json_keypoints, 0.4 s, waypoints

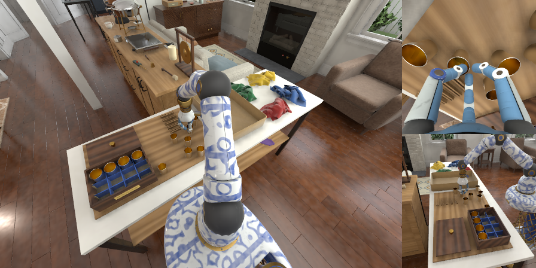R 560 -166 66, 0 0 -100, -36 93 0, 12, tips 0 -13 147, 13 8 146, -12 7 147. Base. Camera 4 108 756, 53 -35 -77, -55 -83 0
{"arm": {"points": [559.5, -165.7, 186.4, 565.6, -181.0, 66.5, 554.0, -151.1, 66.3], "thumb": [0.0, -12.8, 146.6], "index": [13.1, 7.5, 146.3], "middle": [-12.4, 7.1, 146.7]}, "base": [0.0, 0.0, 0.000]}

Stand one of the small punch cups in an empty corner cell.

{"arm": {"points": [559.5, -165.7, 183.2, 563.7, -176.0, 63.3, 556.0, -156.2, 63.2], "thumb": [0.0, -9.6, 146.7], "index": [7.1, 4.5, 146.4], "middle": [-7.8, 4.6, 146.4]}, "base": [0.0, 0.1, 0.000]}
